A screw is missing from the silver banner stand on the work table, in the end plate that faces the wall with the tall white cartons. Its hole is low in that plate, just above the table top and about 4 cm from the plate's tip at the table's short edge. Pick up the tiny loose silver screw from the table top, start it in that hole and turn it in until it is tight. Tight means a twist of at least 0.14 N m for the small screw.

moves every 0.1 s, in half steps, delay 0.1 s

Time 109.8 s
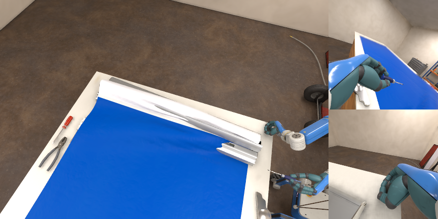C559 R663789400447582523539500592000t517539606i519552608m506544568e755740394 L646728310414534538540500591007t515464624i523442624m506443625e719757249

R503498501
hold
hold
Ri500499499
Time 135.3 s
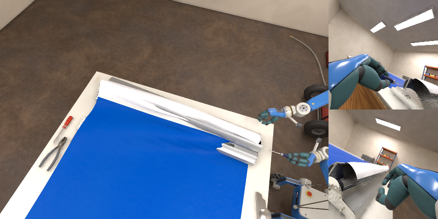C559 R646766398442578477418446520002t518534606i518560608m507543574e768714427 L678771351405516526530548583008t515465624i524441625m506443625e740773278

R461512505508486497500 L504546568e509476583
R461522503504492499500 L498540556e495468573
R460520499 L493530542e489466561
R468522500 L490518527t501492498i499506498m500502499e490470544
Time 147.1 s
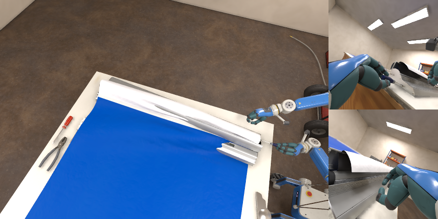C559 R633772400446581475416446507002t518534606i518560608m507543574e758723413 L675784370406516530534547581008t515465625i524441625m506443626e734761300

Lt501493498i499505498
Lt501494498
L503496497i499504499
L505496496i499505499
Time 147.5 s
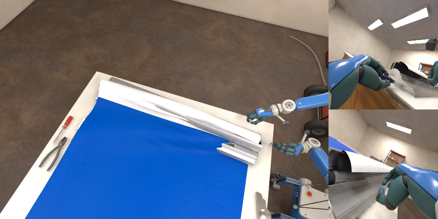C559 R633772400446581475416446507002t518534606i518560608m507543574e758723413 L675784370406516530534547581008t515465625i524441625m506443625e734761300

Lt501493498
L504498494
L504498494
hold
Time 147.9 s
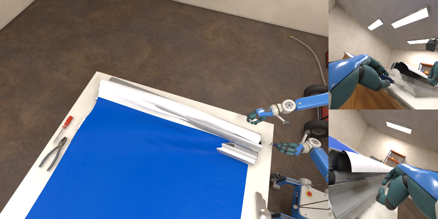C559 R633772400446581475416446507002t518534606i518560608m507543574e758723413 L675784370406516530534547581008t515465624i524441625m506443625e734761300

hold
hold
L502494499
hold
L500492500
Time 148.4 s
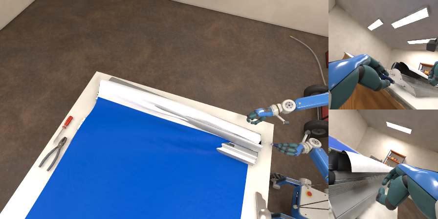C559 R633772400446581475416446507002t518534606i518560608m507543574e758723413 L676783370406516530534547581008t515465624i524441625m506443625e734761299

hold
hold
L501498497
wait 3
L499498496
hold
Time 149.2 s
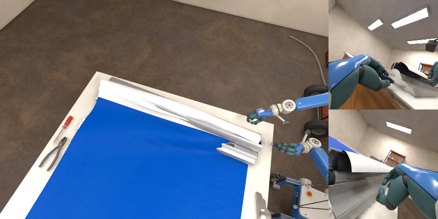C559 R633772400446581475416446507002t518534606i518560608m507543574e758723413 L675783370406516530534547581008t515465624i524441625m506443625e734761300

hold
L501496497
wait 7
L499498498
hold
hold
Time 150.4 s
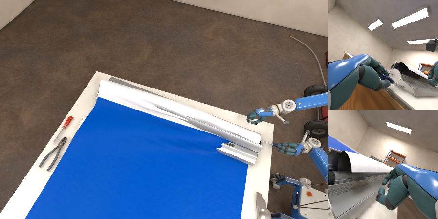C559 R633772400446581475416446507002t518534606i518560608m507543574e758723413 L675783370406516530534547581008t515465624i524441625m506443625e734761300

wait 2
L499496498494500502500
L499496498487502506500
L500498500473502513500
L500500500456504519500e501502497
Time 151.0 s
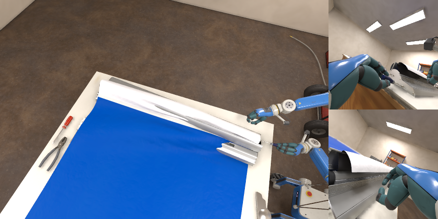C559 R633772400446580475416446507002t518534606i518560608m507543574e758723413 L675783370406515529533552579008t515465624i524441625m506443625e734761300

L500502500437506526500e504510486
L499504498422508533500t502493498i499506498
L499504498412510539500t502492498
L497504497406510540500t502491497i499507497
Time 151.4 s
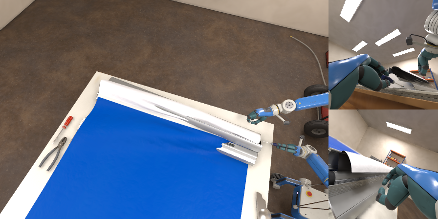C559 R633772400446580475416446507002t518534606i518560608m507543574e758723413 L675784370404510527523585547008t515465624i524441625m506443625e734762297

L497504497404510541500
L496504495404510541500
L498504494405510543500
L497502492414508538500e431450447
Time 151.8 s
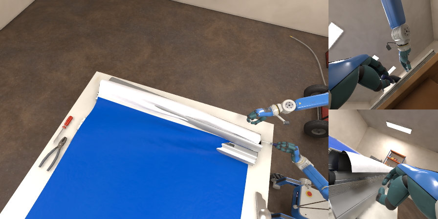C559 R633772400446580475416446507002t518534606i518560608m507543574e758723413 L675785370404503530499599486007t515464624i524441625m506443625e724759287

L498500494445506525500
hold
hold
hold
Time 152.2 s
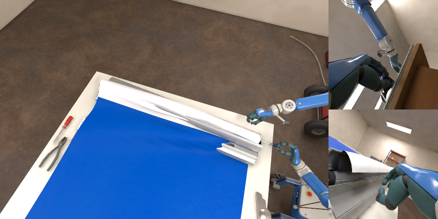C559 R633772400446581475416446507002t518534606i518560608m507543574e758723413 L675785370405499533484588456007t515464624i524441625m506443625e715752280

hold
hold
L501496497
L503496497
L505496496502498499500
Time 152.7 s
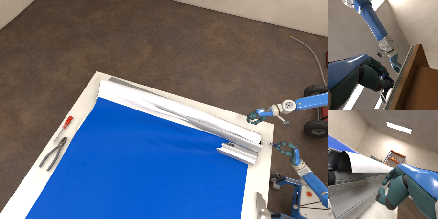C559 R633772400446581475416446507002t518534606i518560608m507543574e758723413 L675785370405499533484588456008t515464624i524441625m506443625e715752280

L506496498518498492500
L506496500542496481500
L505494502572494469500
L503492501592490460500
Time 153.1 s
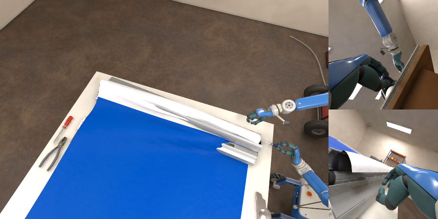C559 R633772400446581475416446507002t518534606i518560608m507543574e758723413 L675785369405501531492596472008t515464624i524441625m506443625e717755281

L503490501605490454500e573536570
L504490499608490452500e566522568
L503490497611490454500e556512559
L501490496607488455500e543508545
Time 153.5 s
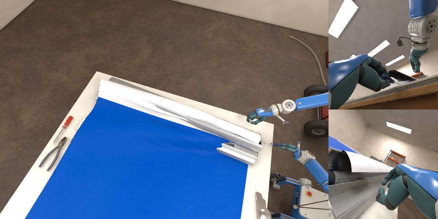C559 R633772400446581475416446507002t518534606i518560608m507543574e758723413 L675784370405509528520590539008t515464624i524441625m506443625e730762293

L501492496588490461500e519498530
L501492496566492471500e500490519
L501494496537496485500e493488511
hold
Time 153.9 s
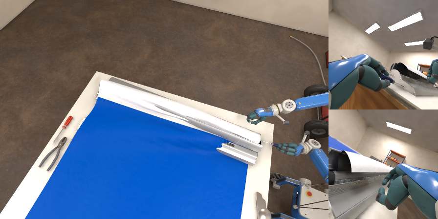C559 R633772400446580475416446507002t518534606i518560608m507543574e758723413 L675783369406516529533550580008t515464624i524441625m506443625e735762299

hold
hold
L499498498
L499500498e496494506
hold
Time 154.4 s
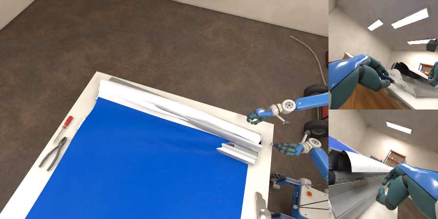C559 R633772400446581475416446507002t518534606i518560608m507543574e758723413 L675784369406516530533547581008t515464624i524441625m506443625e734761299

hold
hold
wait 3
L499498498
hold
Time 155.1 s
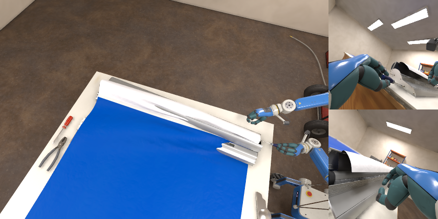C559 R633772400446581475416446507002t518534606i518560608m507543574e758723413 L675784369406516530533548581008t515464624i524441625m506443625e734761300

L499496498
L500496500
hold
hold
L499496498t503491498i498507498m500502499
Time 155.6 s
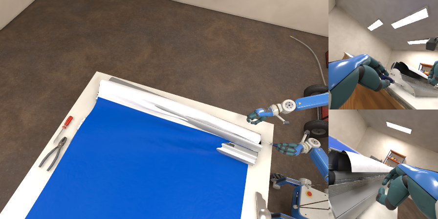C559 R633772400446581475416446507002t518534606i518560608m507543574e758723413 L675784370406516530533548581008t515464624i524441625m506443625e734760300

hold
hold
hold
Le495492504
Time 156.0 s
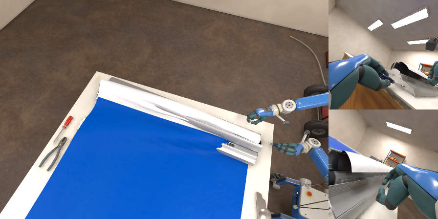C559 R633772400446580475416446507002t518534606i518560608m507543574e758723413 L675784370406516530533548581008t516464624i524441625m507443625e734760300

L497498499
hold
hold
hold
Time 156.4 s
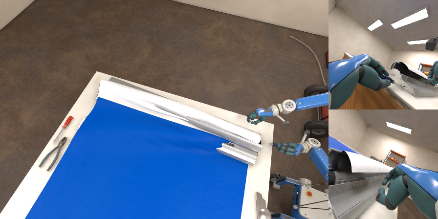C559 R634772400446580475416446507002t518534606i518560608m507543574e758723413 L675784370406516530533548581007t516464624i524441625m507443625e733760301

hold
L501498496
hold
L502498495
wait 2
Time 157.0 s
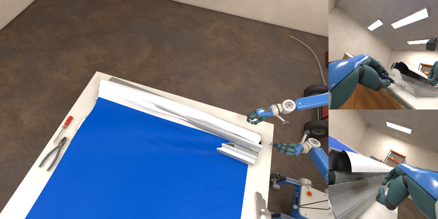C559 R633772400446581475416446507002t518534606i518560608m507543574e758723413 L675784370406516530534548581008t516464624i524441625m507443625e733760300

hold
L504496499t501491497m500501500
hold
L504496501
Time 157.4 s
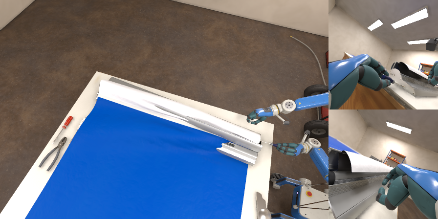C559 R633772400446581475416446507002t518534606i518560608m507543574e758723413 L675784370406516530534548581008t516464624i524441625m507443625e733760300

L503496501
hold
hold
L501496497
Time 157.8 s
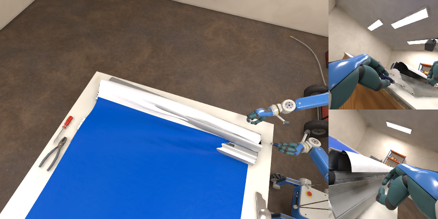C559 R633772400446581475416446507002t518534606i518560608m507543574e758723413 L675784370406516530534548581008t515464624i524441625m507442625e733760301

hold
hold
L501496496
L500496494
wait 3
